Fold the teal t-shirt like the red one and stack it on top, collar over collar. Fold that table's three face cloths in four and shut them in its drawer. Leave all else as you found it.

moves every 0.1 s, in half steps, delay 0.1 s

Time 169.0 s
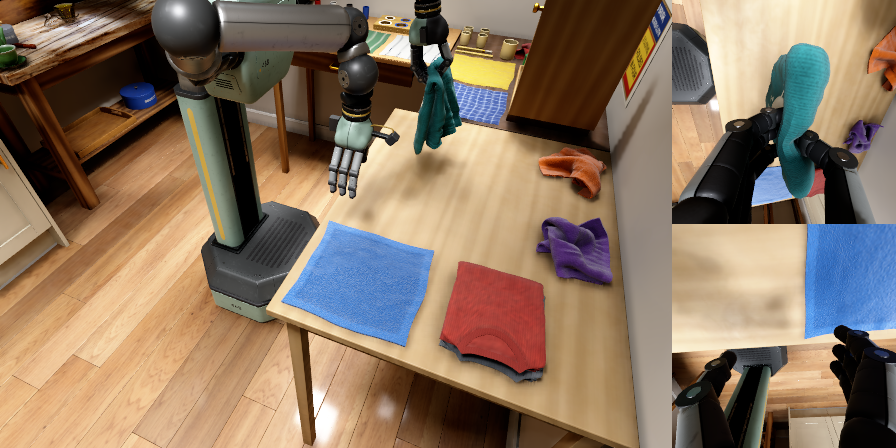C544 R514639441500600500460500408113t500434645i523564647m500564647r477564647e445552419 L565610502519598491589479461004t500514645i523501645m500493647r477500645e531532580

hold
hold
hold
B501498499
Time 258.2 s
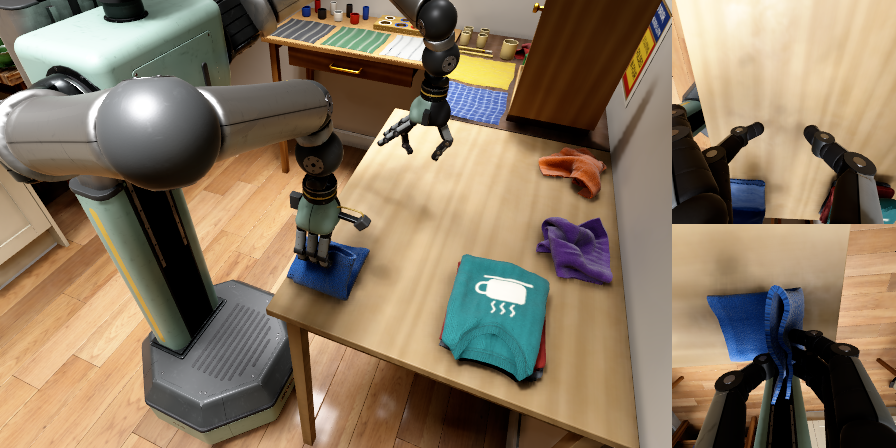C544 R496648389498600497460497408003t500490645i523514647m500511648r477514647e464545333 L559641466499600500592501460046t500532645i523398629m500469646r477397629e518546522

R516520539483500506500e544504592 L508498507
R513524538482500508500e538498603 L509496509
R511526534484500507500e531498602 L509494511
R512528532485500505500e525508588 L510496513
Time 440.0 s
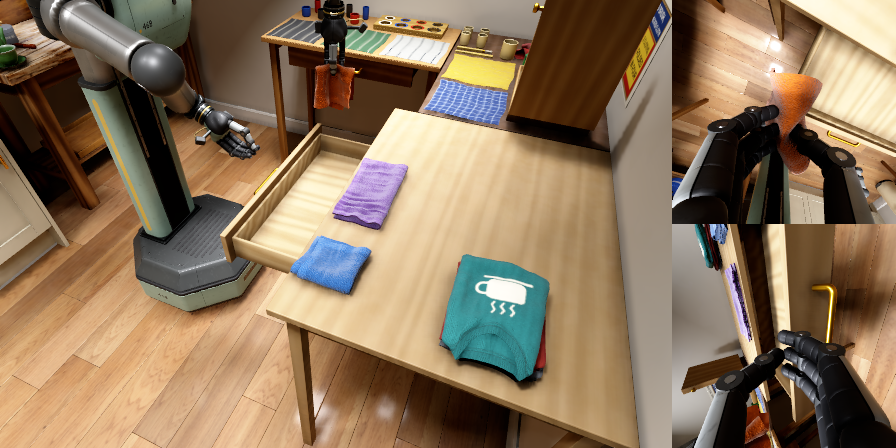C544 R444666504580549466455587520000t500492644i523503646m500506648r477502646e415585453 L505629560500600500494500400008t500515646i523485646m500489647r477486646e470531622

R506498504498496501500
R515500504499492503500
R522500506499486503500
R529498507495480504500e493474488
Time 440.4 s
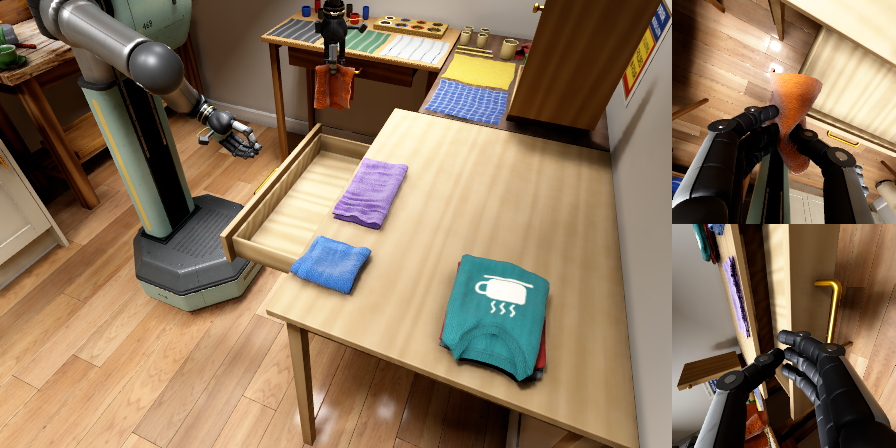C544 R447666504581550469453586517000t500492644i523503646m500506648r477502646e414584452 L505629560500600500494500400008t500515646i523485646m500489647r477486646e470531622

R536500508494476507500e484476479
R540500506493474510500e483470477
R541500504491472510500e485462480
R541500499490470513500e483462477
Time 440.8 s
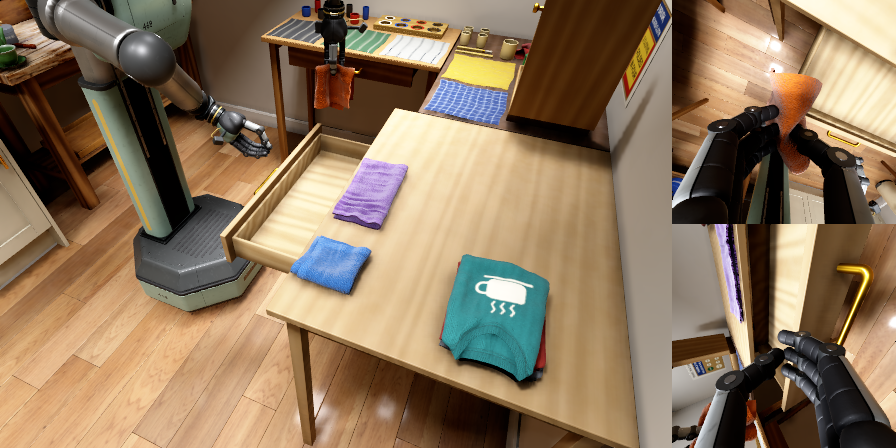C544 R455666506582554481446584503000t500492644i523503646m500506648r477502646e413578449 L505629560500600500494500400008t500515646i523485646m500489647r477486646e470532622

R538502492488468518500e476458476
R534500483487470521500m500496498
R528498475484470524500
R521496464483472527500
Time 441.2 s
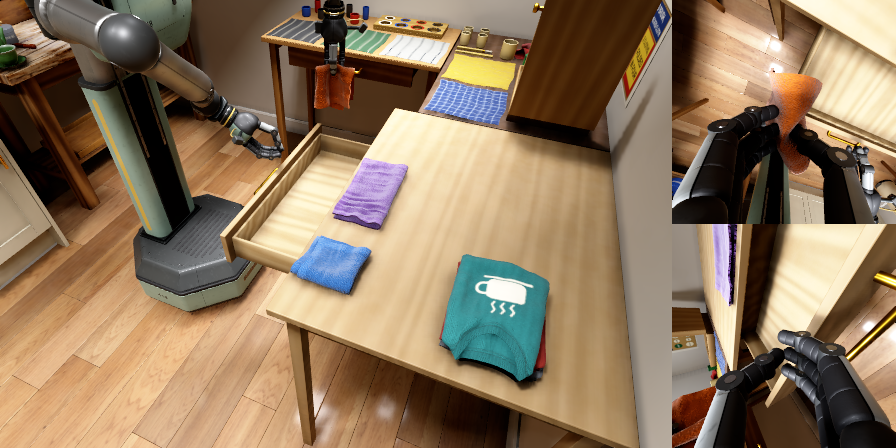C544 R464667504577564494437575482000t500492644i523503646m500506647r477502646e409569445 L505629560500600500494500400008t500515646i523485646m500489647r477486646e470532622

R513490455485476531500e469452479
R505486446485480535500e464452479
R495480439486484537500e466454482
R485474432488486538500e465456485
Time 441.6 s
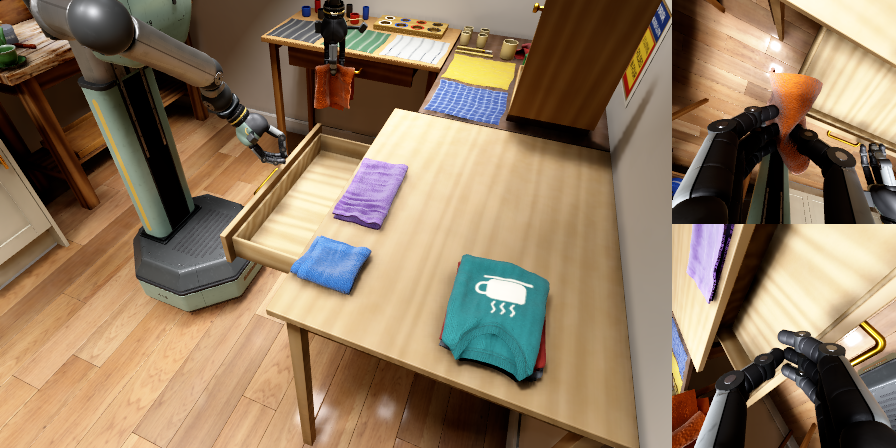C544 R466665493560580498426555462000t500492644i523503646m500506647r477502646e402558440 L505629560500600500494500400008t500515646i523485646m500489647r477486646e470531622

R476466434490492537500e465458485
R467458436494496536500e467464488
R461454441496498537500e467466490
R458450444498502536500e471470493
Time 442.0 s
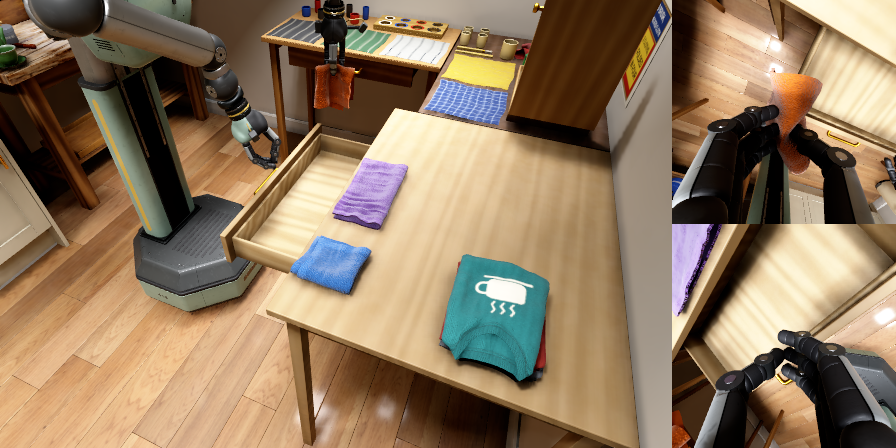C544 R460658478537593495416531455000t500492644i523503646m500506647r477502646e393549436 L505629560500600500494500400008t500515646i523485646m500489647r477486646e470531622

R455448452501504532500e472470495
R455448463504506529500e474474496
R455448472505506526500e479482496
R461454480503506523500e483486496
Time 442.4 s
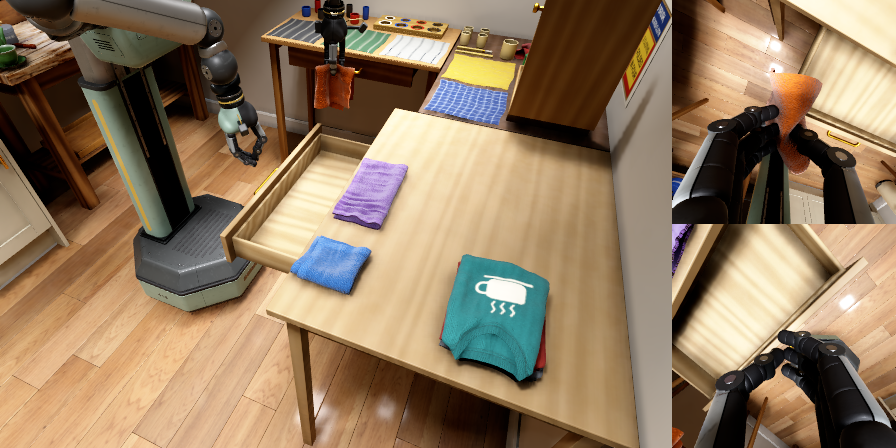C544 R450647469514599496410512459000t500492644i523503646m500506647r477502646e385543434 L505629560500600500494500400008t500515646i523485646m500489647r477486646e470531622

R467460484504506518500
R472468491505506515500
R481474495505504511500
R486484498
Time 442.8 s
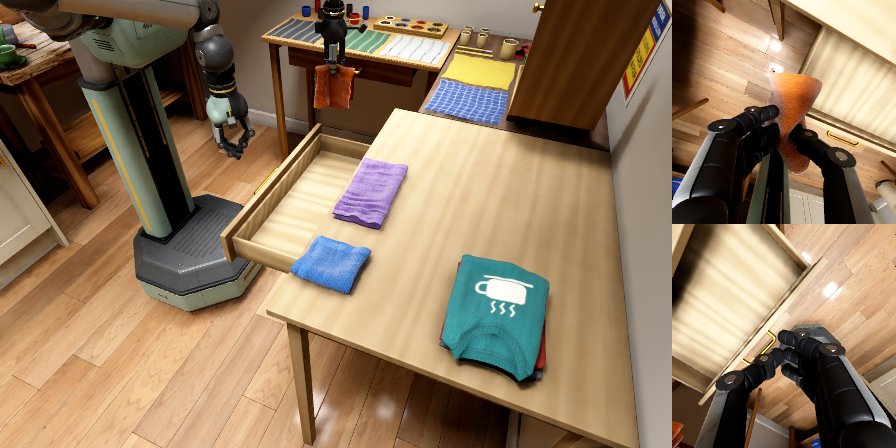C544 R443639465502600499407501463000t500492644i523503646m500506647r477502646e381540433 L505629560500600500494500400008t500515646i523485646m500489647r477486646e470531622

hold
Rm500497499
hold
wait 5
Rm500496499 B501498500
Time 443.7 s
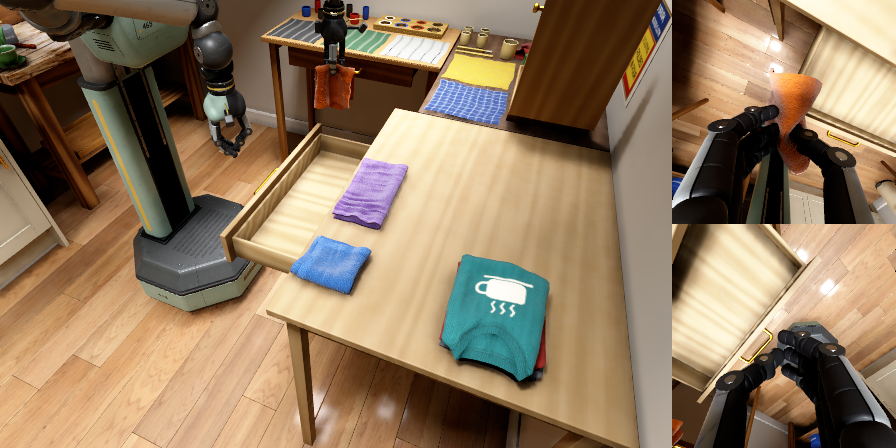C544 R442638465500600500407500463000t500492644i523503646m500506647r477502646e380539433 L505629560500600500494500400008t500515646i523485646m500489647r477486646e470531622

B508492500
B519483500
Rm500496498 B530474501
R502506490 B538466501
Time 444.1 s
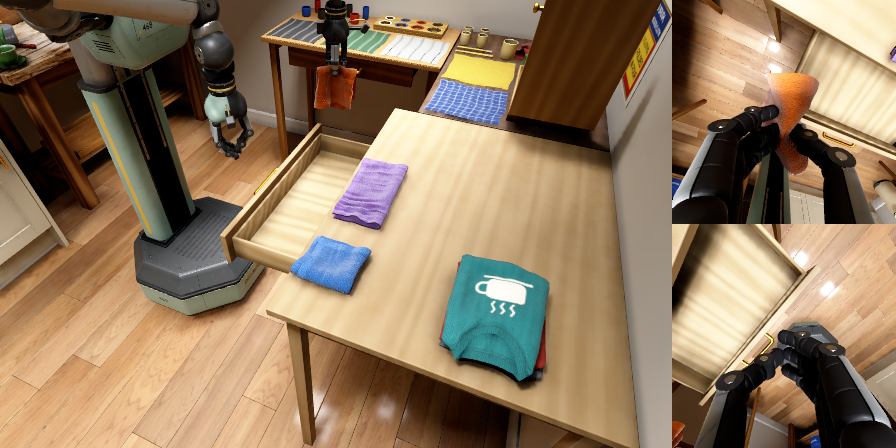C544 R444637460501600499407500463000t500492644i523503646m500506648r477502646e382539429 L507629555500600499494499400008t500515646i523485646m500489647r477486646e472531617

B544462501
R497500497 B543462501
Rm500497499 B541464500
B533470500
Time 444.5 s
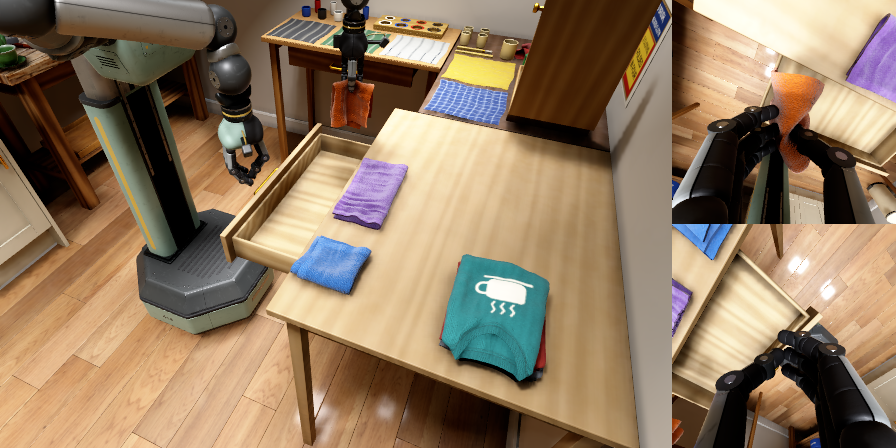C544 R456638436500600500407500463000t500492644i523503646m500506647r477502646e392539407 L519630531500600500494500400008t500515646i523485646m500489647r477486646e482532596

B525478501
B513488501
hold
hold
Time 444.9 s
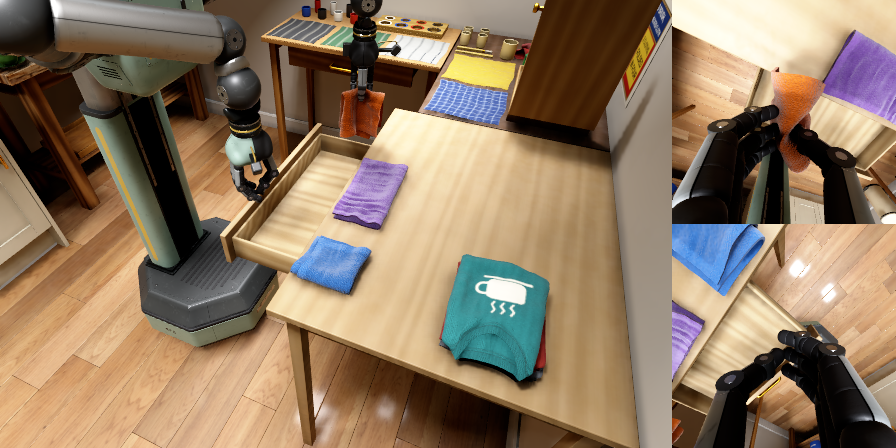C544 R461638424500600501407500462000t500492644i523503646m500506648r477502646e399539393 L523629520500600501494501400008t500515646i523485646m500489647r477486646e488531583

hold
L499500498
R502504495501502502500
hold
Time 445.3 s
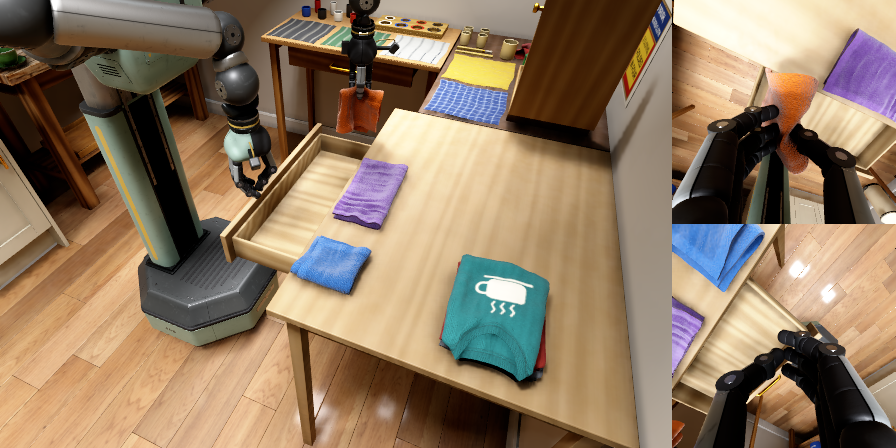C544 R460637426500600500407500463000t500492644i523503646m500506648r477502646e398539394 L523629521500600500494500400008t500515646i523485646m500489647r477486646e488531583

hold
hold
hold
hold
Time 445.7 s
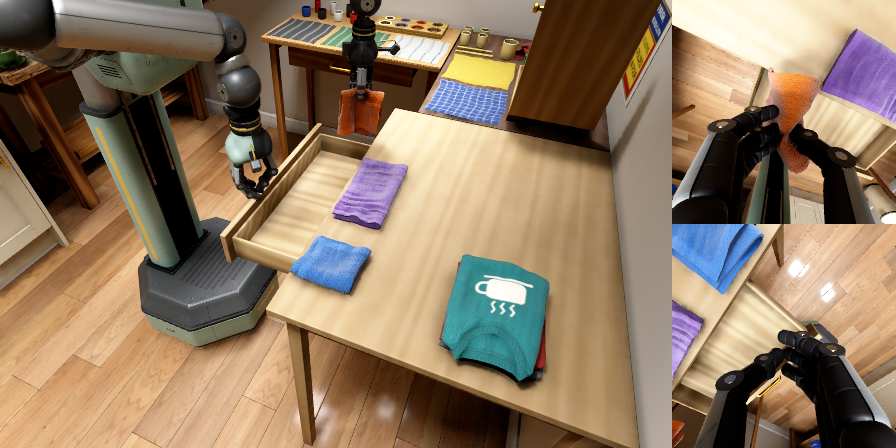C544 R460638426500600500407500463000t500492644i523503646m500506648r477502646e399539394 L523629521500600500494500400008t500515646i523485646m500489647r477486646e488531583

hold
hold
hold
hold
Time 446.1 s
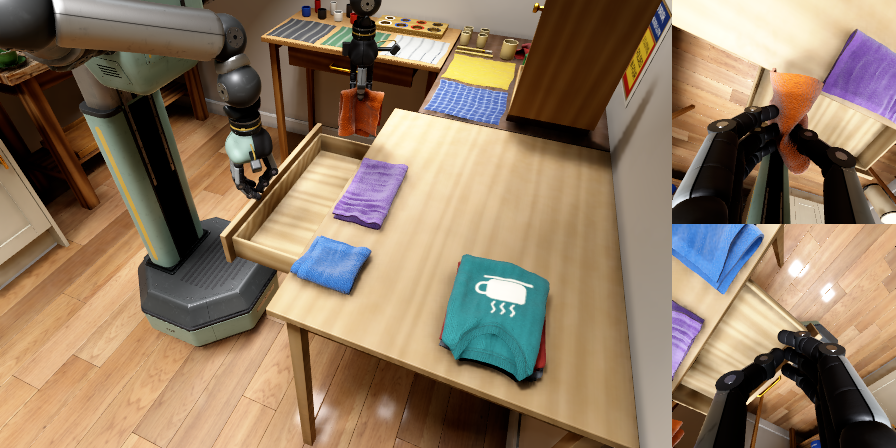C544 R460638426500600500407500463000t500492644i523503646m500506648r477502646e399539394 L523629521500600500494500400008t500515646i523485646m500489647r477486646e488531583

hold
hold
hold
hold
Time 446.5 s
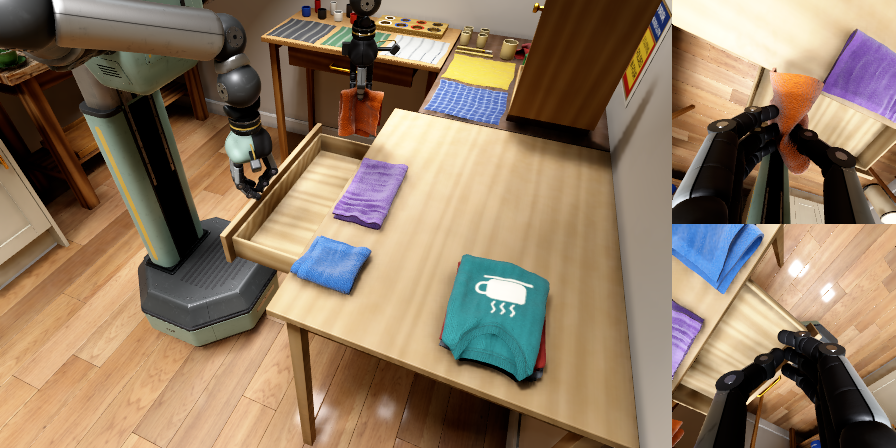C544 R460638426500600500407500463000t500492644i523503646m500506648r477502646e399539394 L523629521500600500494500400008t500515646i523485646m500489647r477486646e488531583

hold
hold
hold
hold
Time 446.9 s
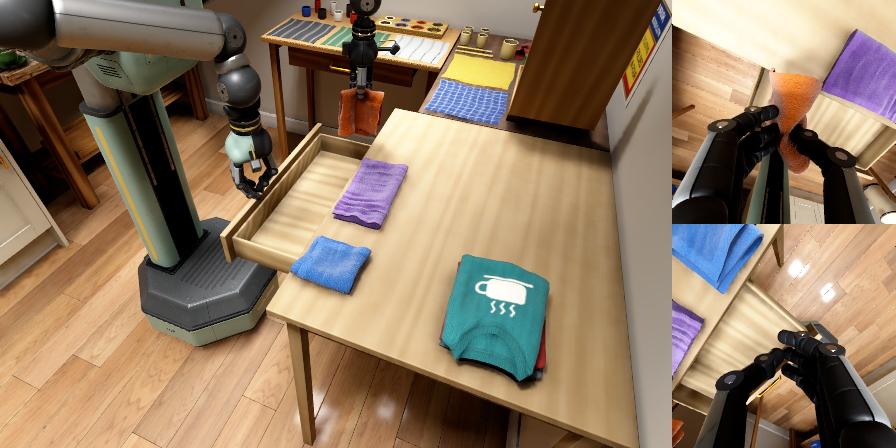C544 R460638426500600500407500463000t500492644i523503646m500506648r477502646e399539394 L523629521500600500494500400008t500515646i523485646m500489647r477486646e488531583

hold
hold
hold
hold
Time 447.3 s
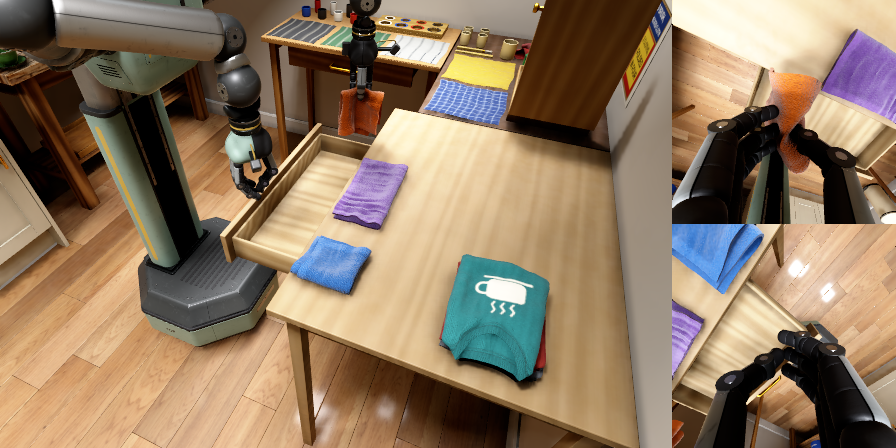C544 R460638426500600500407500463000t500492644i523503646m500506648r477502646e399539394 L523629521500600500494500400008t500515646i523485646m500489647r477486646e488531583

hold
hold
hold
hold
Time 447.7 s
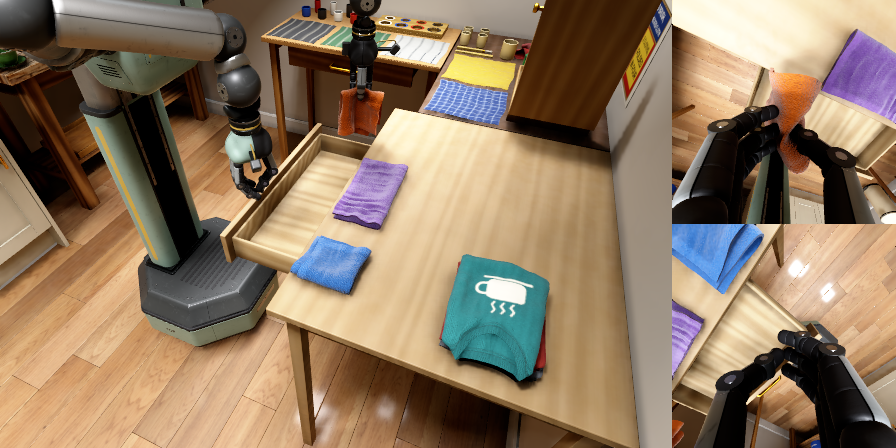C544 R460638426500600500407500463000t500492644i523503646m500506648r477502646e399539394 L523629521500600500494500400008t500515646i523485646m500489647r477486646e488531583

L488502507500502500500
L479506516500506500500e504512520
L471508523500508500500e507522532
L466512528500512500500
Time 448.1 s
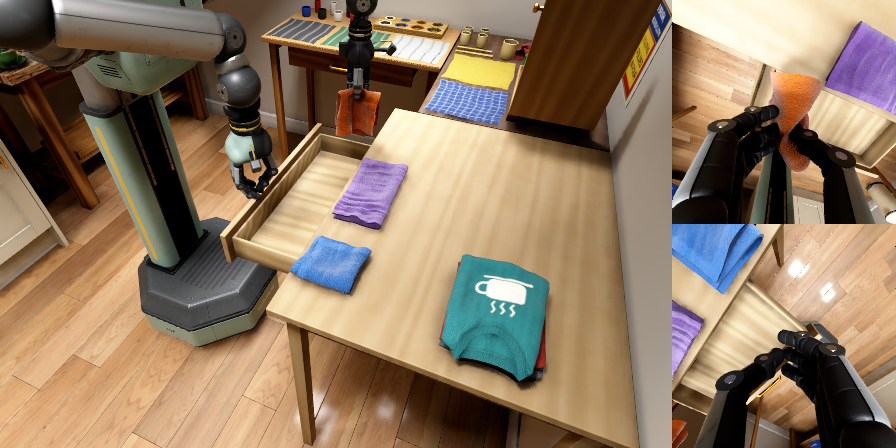C544 R460638426500600500407500463000t500492644i523503646m500506648r477502646e399539394 L520630523500600500491500400008t500515646i523485646m500489647r477486646e488532585

L463516529500514500500
L463516529500514500500
L466520528500514500500
L470526526500518500500
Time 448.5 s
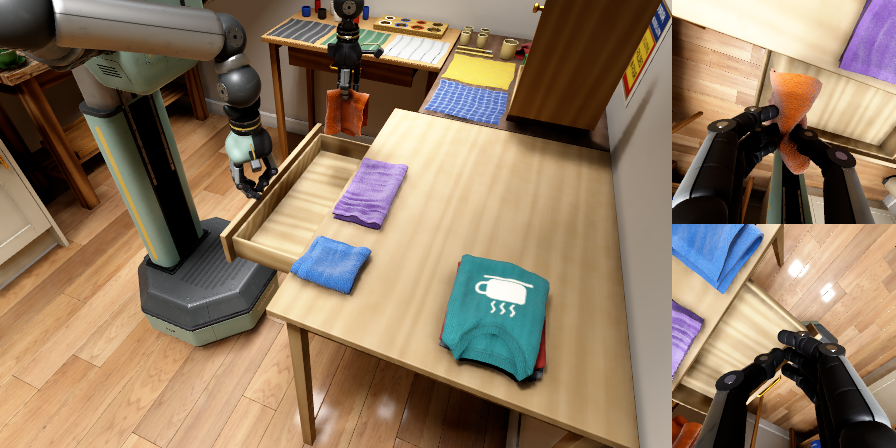C544 R460638426500600500407500463000t500492644i523503646m500506648r477502646e399539394 L512634529500600500481500402008t500515646i523485646m500489647r477486646e488535593

L478536525504518500500
L487542521510518498500
L494544516513516494500
L495546513513514494500
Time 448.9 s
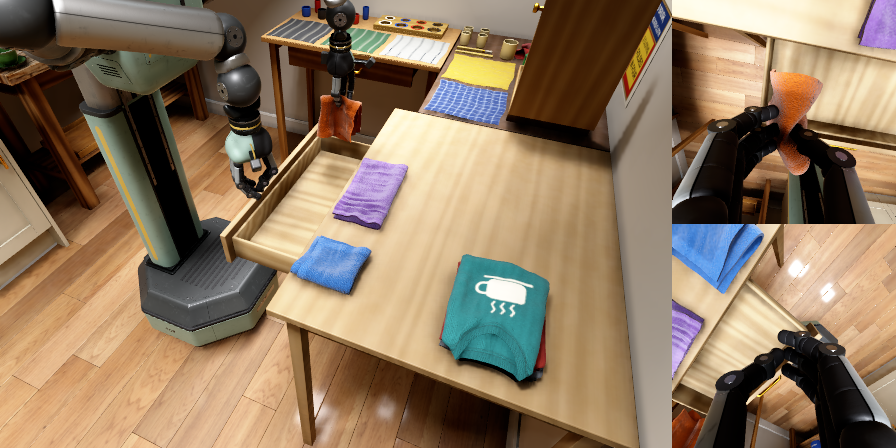C544 R460638426500600500407500463000t500492644i523503646m500506648r477502646e399539394 L509642534502600505468505405008t500515646i523485646m500489647r477486646e489538595

L495546509513512494500e521534469
L498546505513510494500
L500548504511506495500
L499546503509502496500
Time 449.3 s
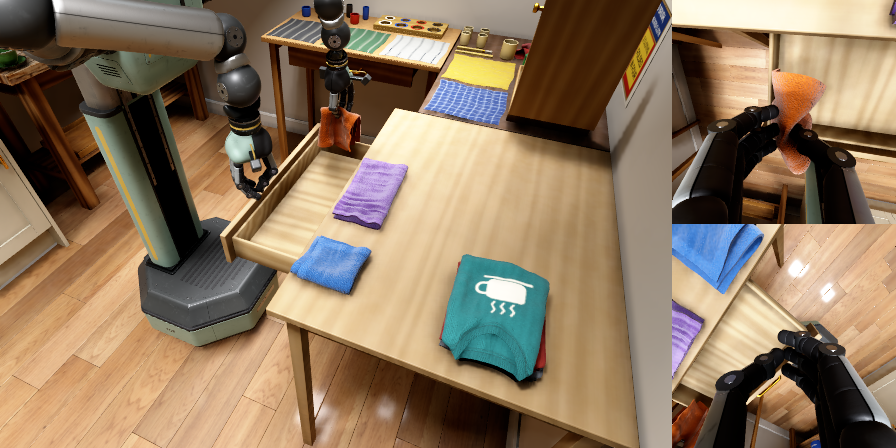C544 R460638426500600500407500463000t500492644i523503646m500506648r477502646e399539394 L509653536506599514461516409008t500514646i523485646m500489647r477486646e493543588

L498536501507500497500
L496524502
L498510501501500497500
L498502501
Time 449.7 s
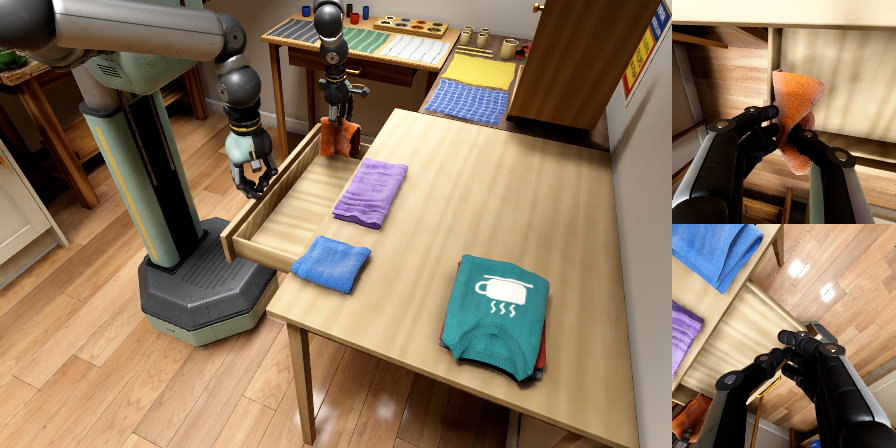C544 R460638426500600500407500463000t500492644i523503646m500506648r477502646e399539394 L509660536508598519461520410008t500514646i523485646m500489647r477486646e495548582

hold
hold
hold
hold
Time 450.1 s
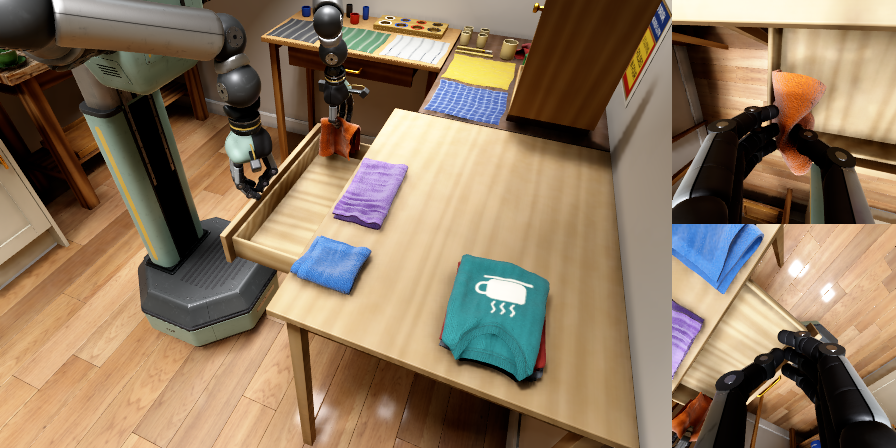C544 R460638426500600500407500463000t500492644i523503646m500506648r477502646e399539394 L509661536508598519461521410008t500514646i523485646m500489647r477486646e495548582

hold
hold
hold
hold
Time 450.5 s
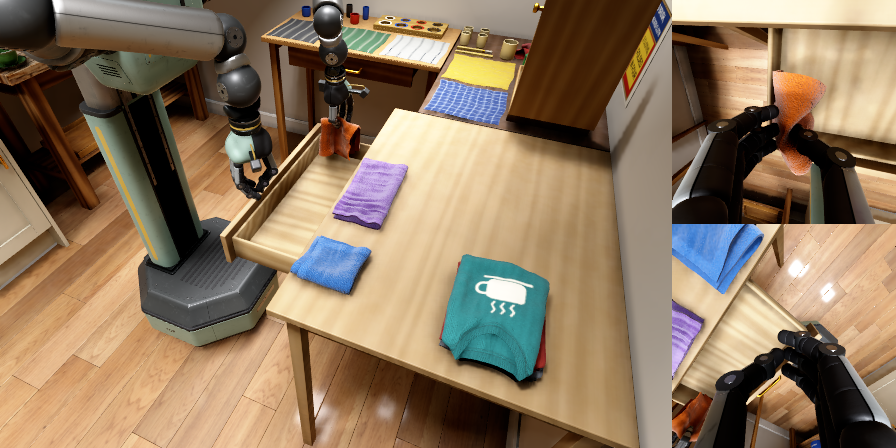C544 R460638426500600500407500463000t500492644i523503646m500506648r477502646e399539394 L509661536508598519461521410008t500514646i523485646m500489647r477486646e495548582

hold
hold
hold
hold
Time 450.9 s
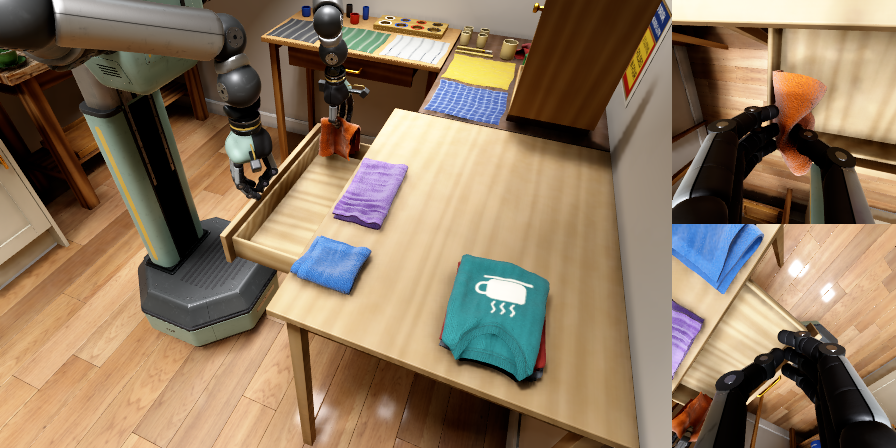C544 R460638426500600500407500463000t500492644i523503646m500506648r477502646e399539394 L509661536508598519461521410008t500514646i523485646m500489647r477486646e495548582

hold
hold
hold
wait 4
L498506501
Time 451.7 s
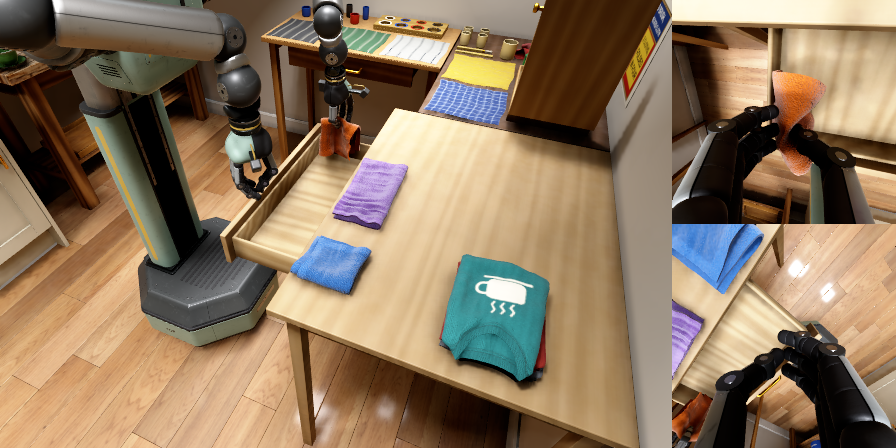C544 R460638426500600500407500463000t500492644i523503646m500506648r477502646e399539394 L509661536508598519461521410008t500514646i523485646m500489647r477486646e495548582

L498514501
L497524499
L496530495
L493528488
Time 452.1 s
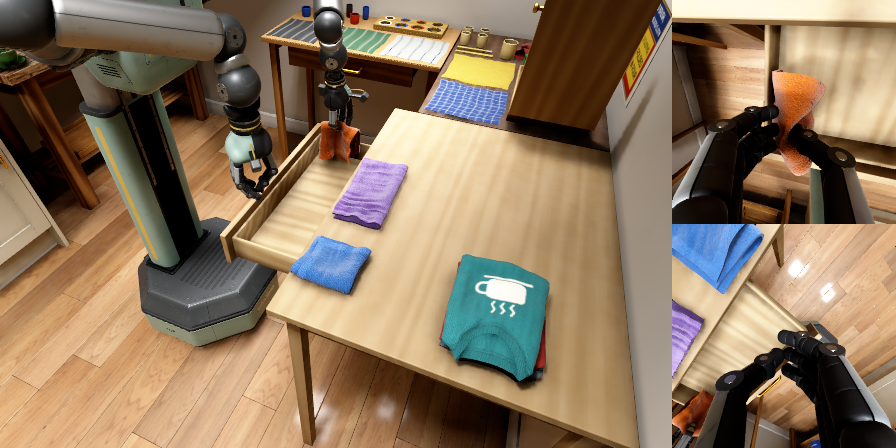C544 R460638426500600500407500463000t500492644i523503646m500506648r477502646e399539394 L509665536508598519461521410008t500514646i523485646m500489647r477486646e496550581

L492524482
L491518475
L488514472502500499500
L487510471
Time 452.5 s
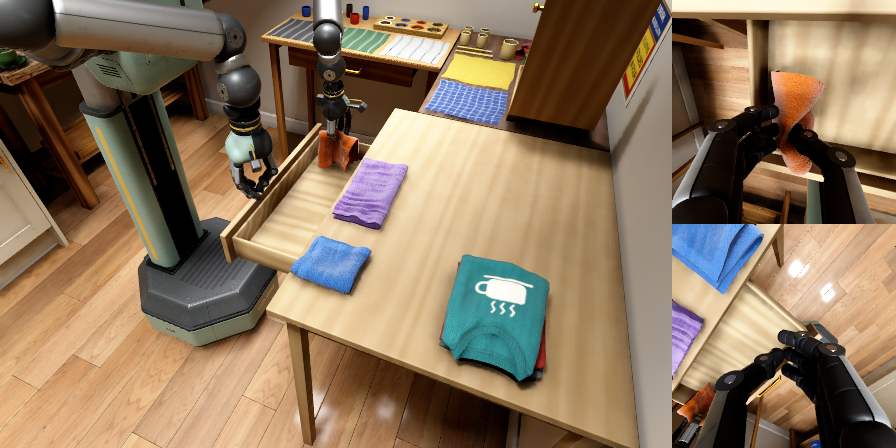C544 R460638426500600500407500463000t500492644i523503646m500506648r477502646e399539394 L507670531508598519461521410008t500514646i523485646m500489647r477486646e497554576

L486508469504500498500
L485506470504500498500
L485506471504500498500
L485506471504500498500
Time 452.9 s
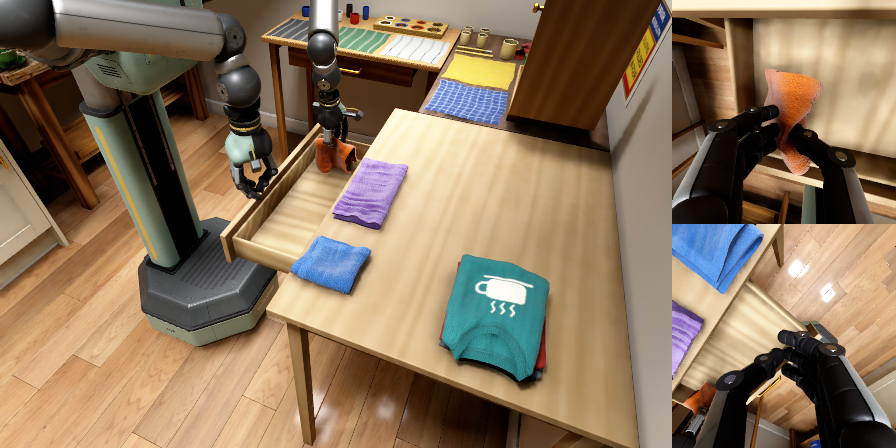C544 R460638426500600500407500463000t500492644i523503646m500506648r477502646e399539394 L505672524509597522461524411008t500514646i523485646m500489647r477486646e497556567

L485506470504500498500
L485506470504500498500
L485508471504500498500
L486510473
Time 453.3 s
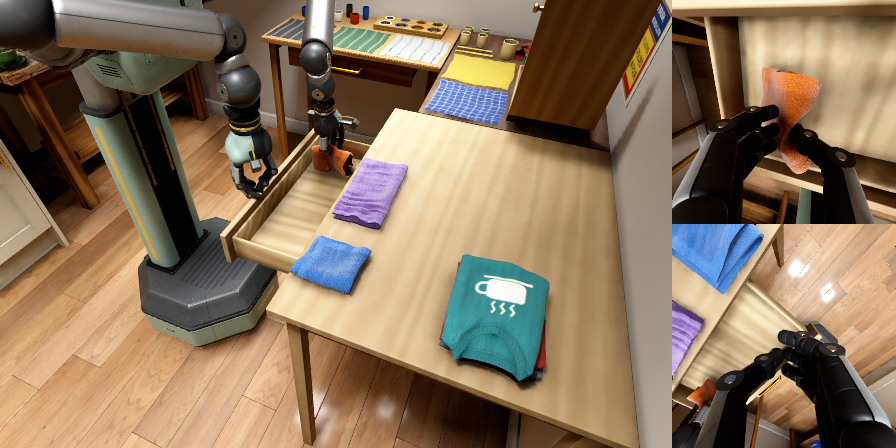C544 R460638426500600500407500463000t500492644i523503646m500506648r477502646e399539394 L502674517510596525462527412008t500514646i523485646m500489647r477486646e497558558

L485510471503500497500
L485510471503500497500
L484510472504500498500
L485510471
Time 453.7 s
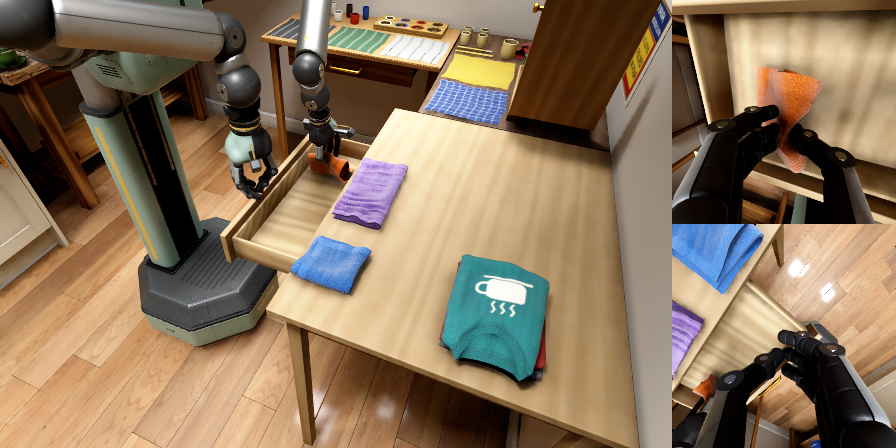C544 R460638426500600500407500463000t500492644i523503646m500506648r477502646e399539394 L499676511512596527462529412008t500514646i523485646m500489647r477486646e495561549

L485510471502500499500e487512460
L486510473e485508461
L487512475e489514470
L484512474e491520474
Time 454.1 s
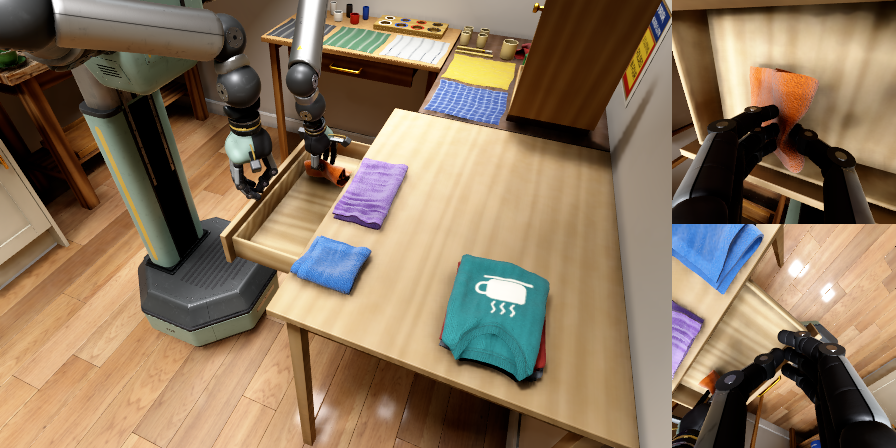C544 R460638426500600500407500463000t500492644i523503646m500506648r477502646e399539394 L496679504512595528462531413008t500514646i523485646m500489647r477486646e492563541

L487512475e487514471
L489510481e490514478
L493506488e494510485
L496502495
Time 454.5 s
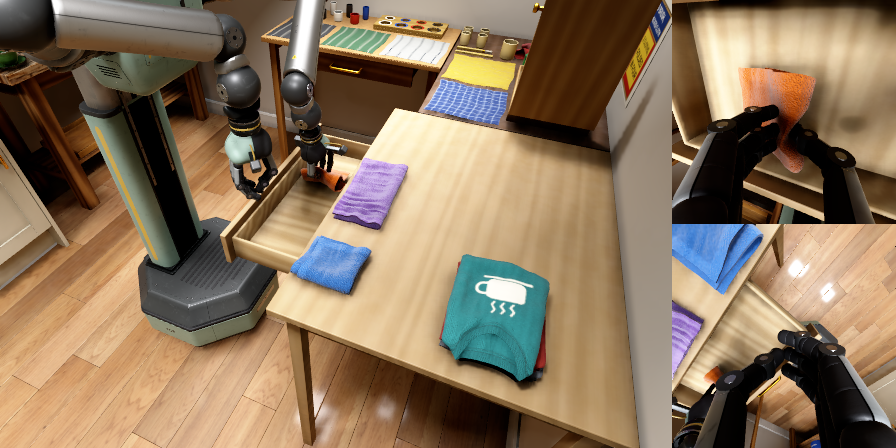C544 R460638425500600500407500463000t500492644i523503646m500506648r477502646e399539394 L494681499512595528462531413008t500514646i523485646m500489647r477486646e490567536

hold
hold
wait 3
L500498504
hold
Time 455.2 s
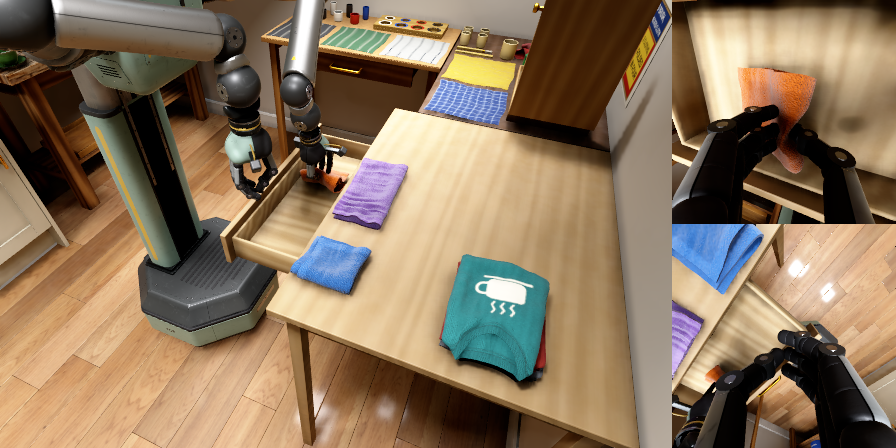C544 R460638426500600500407500463000t500492644i523503646m500506648r477502646e399539394 L494682499512595528462531413008t500514646i523485646m500489647r477486646e490567535

hold
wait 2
L497500499
L495502493
L494504492
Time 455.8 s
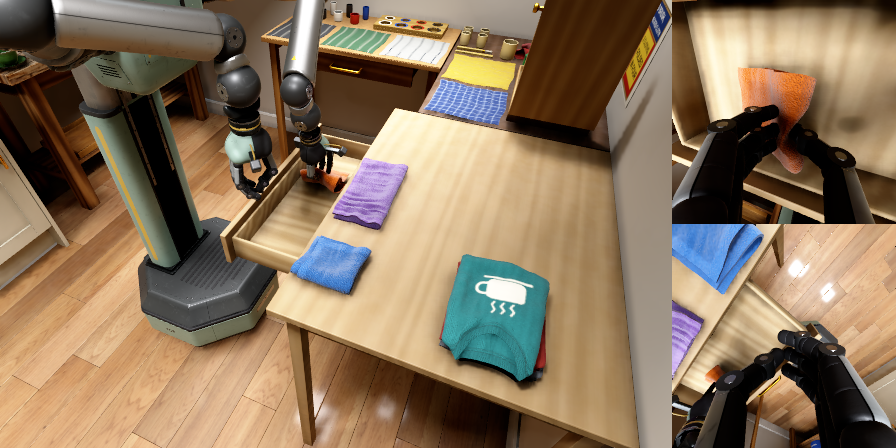C544 R460638426500600500407500463000t500492644i523503646m500506648r477502646e399539394 L494682498512595528462531413008t500514646i523485646m500489647r477486646e490567535

L494504492
L495504493
L495502493
L495502493
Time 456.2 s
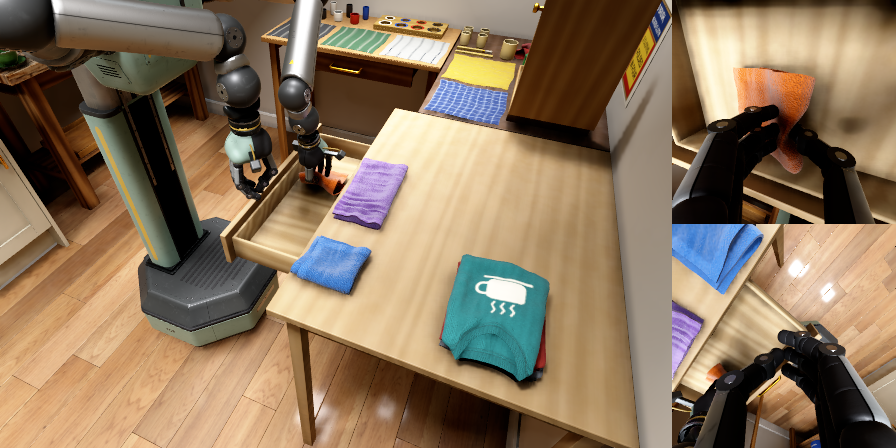C544 R460638425500600500407500463000t500492644i523503646m500506648r477502646e399539394 L493683496512595528462531413008t500514646i523485646m500489647r477486646e488568533

L495504493
L495504493
L494504492
L494504492
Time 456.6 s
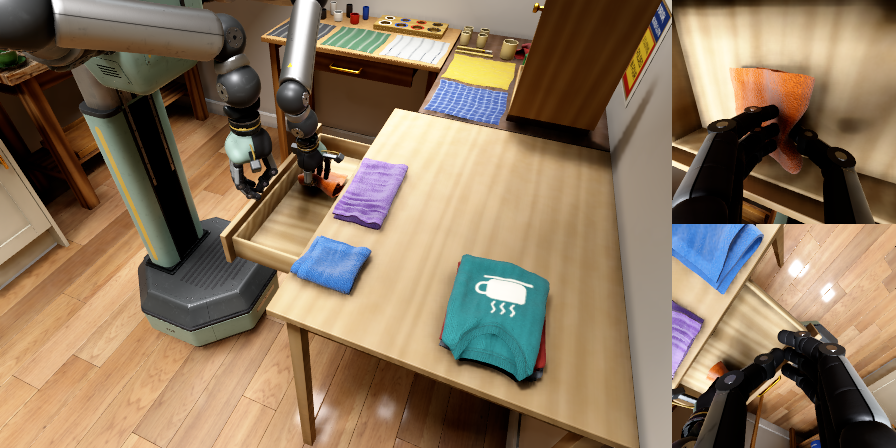C544 R460638426500600500407500463000t500492644i523503646m500506648r477502646e399539394 L492684494512595528462531413008t500514646i523485646m500489647r477486646e488569531

L495502493
L495502493
L494502492
L494502492
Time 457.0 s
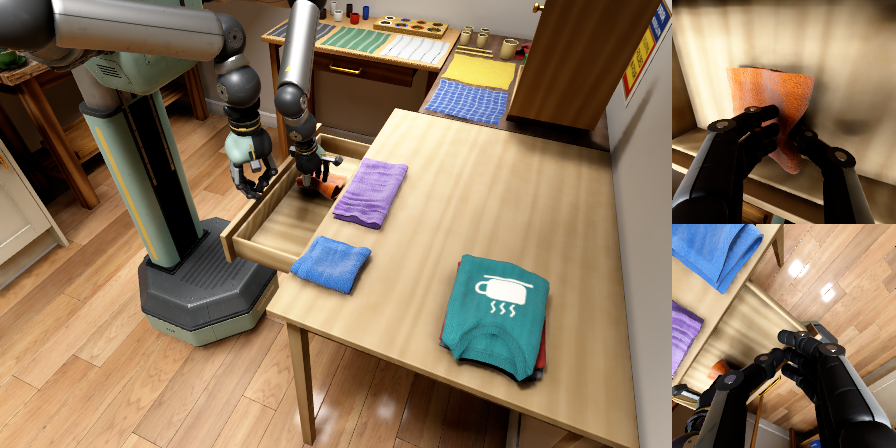C544 R460638426500600500407500463000t500492644i523503646m500506648r477502646e399539394 L491685492512595528462531413008t500514646i523485646m500489647r477486646e486571529

L495504493
L495504493
L495504493
L494502492
